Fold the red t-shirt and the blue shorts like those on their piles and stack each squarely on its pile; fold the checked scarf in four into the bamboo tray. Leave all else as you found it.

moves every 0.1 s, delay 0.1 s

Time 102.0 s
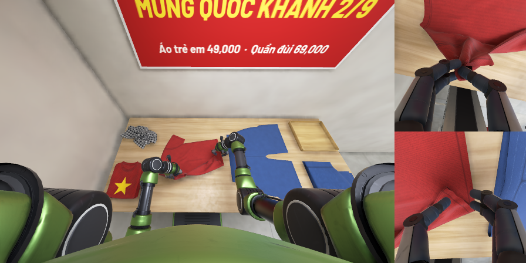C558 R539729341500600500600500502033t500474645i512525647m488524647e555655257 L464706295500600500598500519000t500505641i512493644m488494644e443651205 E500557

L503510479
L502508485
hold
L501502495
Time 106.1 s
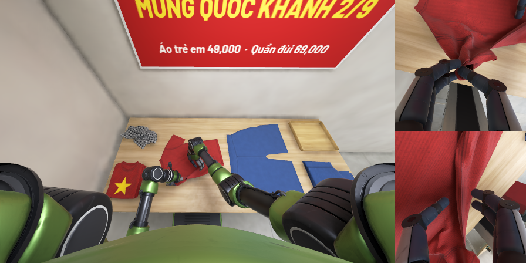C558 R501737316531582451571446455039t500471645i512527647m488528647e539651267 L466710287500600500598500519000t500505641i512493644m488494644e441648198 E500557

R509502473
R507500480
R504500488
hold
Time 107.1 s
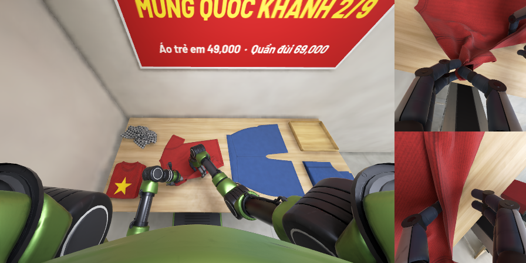C558 R504738306530582451571446455039t500471645i512527647m488528647e544654257 L466710287500600500598500519000t500505641i512493644m488494644e441648198 E500557

R508500503
R511499504
R514499506
R517499507500500501500
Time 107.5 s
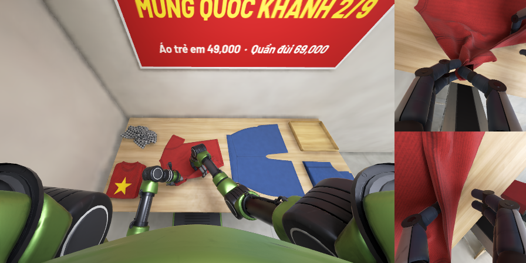C558 R506738307530582451571446455039t500471645i512527647m488528647e544654257 L466710287500600500598500519000t500505641i512493644m488494644e441648198 E500557

R518499509
R518499509
R518499510
R518499510
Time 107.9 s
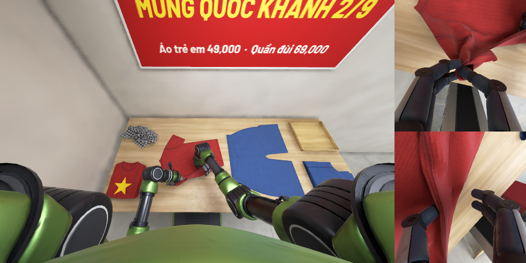C558 R511738310530582451572447455039t500471645i512527647m488528647e546654258 L466710287500600500598500519000t500505641i512493644m488494644e441648198 E500557

R518499510
R517499510
R517499510
R517498511
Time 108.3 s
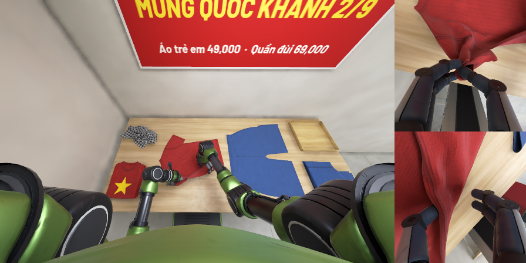C558 R517738313529582451572447455039t500471645i512527647m488528647e546654259 L466710287500600500598500519000t500505641i512493644m488494644e441648198 E500557

R517498511
R517498511
R517499511
R517499511
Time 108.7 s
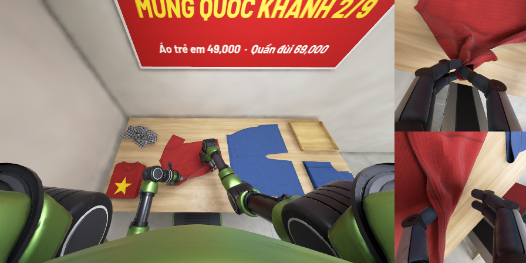C558 R522737317529582451572447455039t500471645i512527647m488528647e547654261 L466710287500600500598500519000t500505641i512493644m488494644e441648198 E500557

R517499511
R517498511
R515498510
R514499508
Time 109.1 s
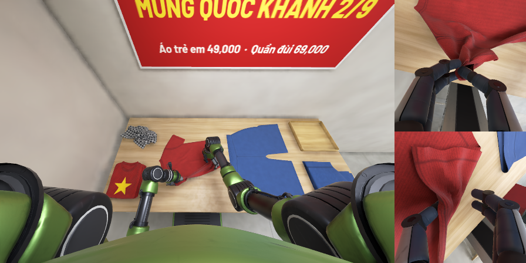C558 R527737321529582451572447455039t500471645i512527647m488528647e548653263 L466710287500600500598500519000t500505641i512493644m488494644e441648198 E500557

R511499507
R509499505
hold
hold
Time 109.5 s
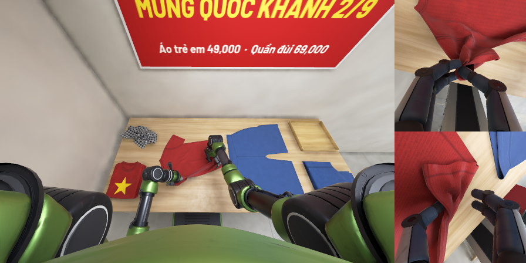C558 R531737324529582451572447455039t500471645i512527647m488528647e548653265 L466710287500600500598500519000t500505641i512493644m488494644e441648198 E500557

hold
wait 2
R503499500
R506499501
R508498502
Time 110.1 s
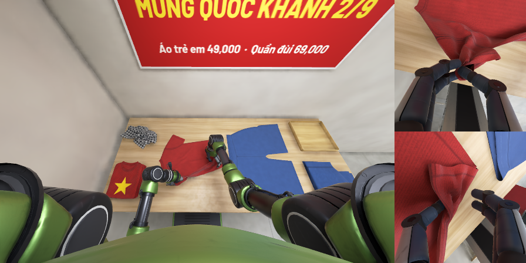C558 R532737324530582451572447455039t500471645i512527647m488528647e548653265 L466710287500600500598500519000t500505641i512493644m488494644e441648198 E500557

R509498502
R509498502
R510498502
R510498502501500499500
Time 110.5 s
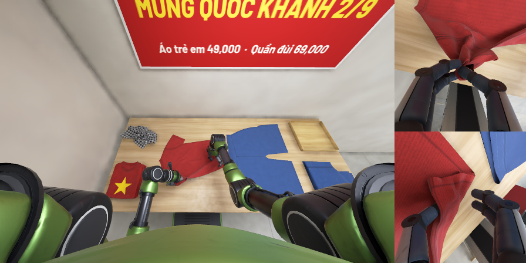C558 R535736325529582451572447455039t500471645i512527647m488528647e549653265 L466710287500600500598500519000t500505641i512493644m488494644e441648198 E500557

R510498502
R509499502
R509499502
hold
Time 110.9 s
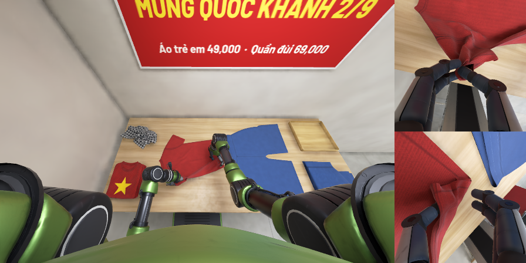C558 R538736326530582451571447454039t500471645i512527647m488528647e550653265 L466710287500600500598500519000t500505641i512493644m488494644e441648198 E500557

R504499500
hold
hold
hold
hold
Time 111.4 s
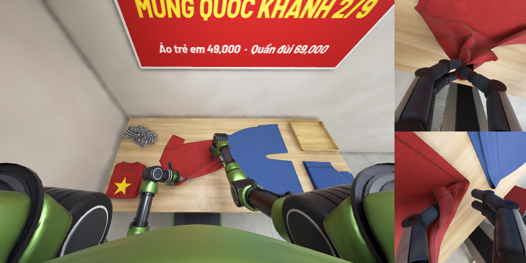C558 R539736326530582451571447454039t500471645i512527647m488528647e550653265 L466710287500600500598500519000t500505641i512493644m488494644e441648198 E500557

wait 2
Rt500503500i500496500m500496500
Rt500505500i500494500m500494500
hold
Rt500505500i500494500m500494500
Rt500505500i500495500m500495500
Rt500505500
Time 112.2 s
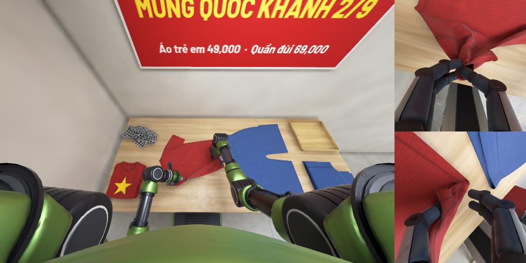C558 R539736326530582451571447454027t500477645i512521647m488521647e550653265 L466710287500600500598500519000t500505641i512493644m488494644e441648198 E500557

Rt500507498i500494498m500494498
Rt500502500i500499500m500499500
Rt500502500i500496500m500496500
Rt500503501i500496501m500496501
Rm500495500
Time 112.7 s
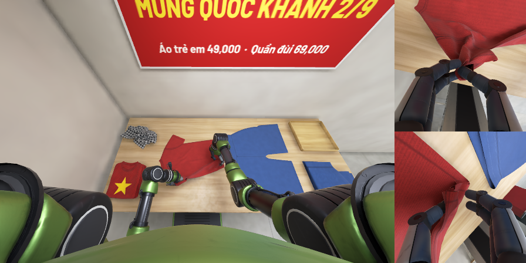C558 R539736326530582451571447454018t500482645i512517646m488517647e550653265 L466710287500600500598500519000t500505641i512493644m488494644e441648198 E500557

Rt500504500i500495500m500494500
Rt500505500i500494500m500494500
Rt500505500i500494500m500495500
Rt500505500i500494500m500494500
